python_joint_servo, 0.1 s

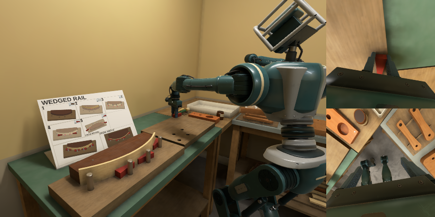R joints 106 42 -87 113 -73 98 -107, 391 -144 251, 0 0 -100, 0 -100 0, 110. L joints 84 28 -99 48 94 -79 122, 612 279 45, -1 0 -100, 98 22 -1, 29. Torso joints 329. Base. Camera -538 791 437, 91 -33 -26, -34 -94 2
right.servo_j([1.856, 0.730, -1.524, 1.973, -1.281, 1.702, -1.874])
right.gripper.move(0.110)
left.servo_j([1.470, 0.496, -1.721, 0.839, 1.640, -1.372, 2.131])
left.gripper.move(0.029)
torso.move(0.329)
base.move(0.000, 0.000, 0.000)

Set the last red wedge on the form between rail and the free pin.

left.servo_j([1.482, 0.501, -1.718, 0.850, 1.640, -1.384, 2.136])
left.gripper.move(0.000)
